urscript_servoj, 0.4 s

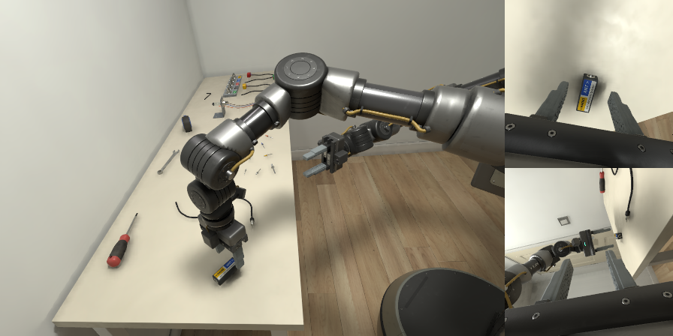R joints 56 -4 -84 82 -1 -2 -34, 482 305 125, 15 99 0, 0 0 -100, 50. L joints 102 17 107 81 71 14 -93, 454 629 53, 1 0 -100, -99 -10 -1, 60. Torso joints 651. Camera 49 812 606, 66 -48 -58, -65 -75 -13
servoj([0.9857, -0.0635, -1.4662, 1.4225, -0.0158, -0.0416, -0.6005]) # right
rq_move(139) # right
servoj([1.7828, 0.3007, 1.8734, 1.4087, 1.2383, 0.2499, -1.6218]) # left
rq_move(115) # left
set_torso([0.651])

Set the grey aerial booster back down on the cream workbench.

servoj([0.9865, -0.0640, -1.4657, 1.4223, -0.0169, -0.0422, -0.5995]) # right
servoj([1.9163, 0.2919, 1.8539, 1.4362, 1.2313, 0.3716, -1.6450]) # left
